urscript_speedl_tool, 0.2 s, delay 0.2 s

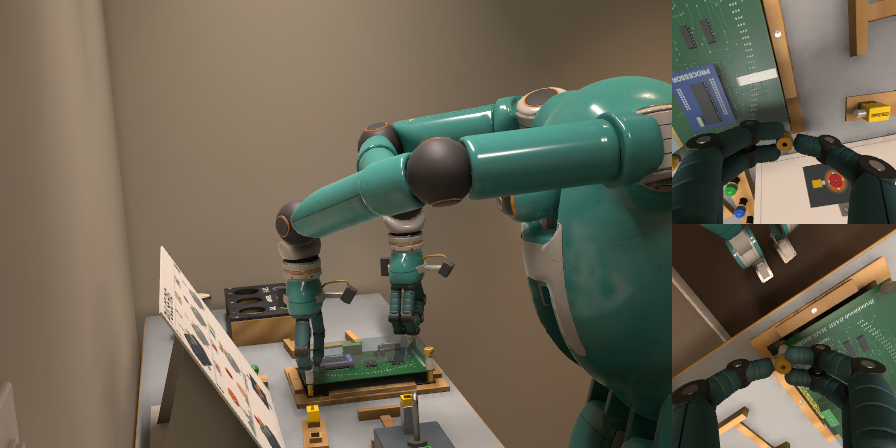R 94 540 1829, 1 100 0, -36 0 -93, 10, tips 0 -18 129, 12 9 130, -12 8 131. L -78 541 1677, 0 100 0, -13 0 -99, 9, tips 0 17 130, 12 -8 131, -12 -10 130. Base. Camera 600, -1 18 98, 100 7 0

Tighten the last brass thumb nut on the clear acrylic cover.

speedl(in_tool([0.003, -0.002, -0.002, -0.01, 0.00, 2.06]), a=5) # right
rq_move(255) # right
set_thumb([0.000, 0.024, -0.015]) # right
set_index([0.000, -0.013, -0.005]) # right
set_middle([0.000, -0.017, -0.017]) # right
speedl(in_tool([0.000, -0.001, -0.002, -0.05, -0.01, 2.10]), a=5) # left
rq_move(255) # left
set_thumb([0.000, 0.006, 0.003]) # left
set_index([0.000, 0.000, 0.000]) # left
set_middle([0.000, 0.000, 0.000]) # left
set_base([0.000, 0.000, 0.00])
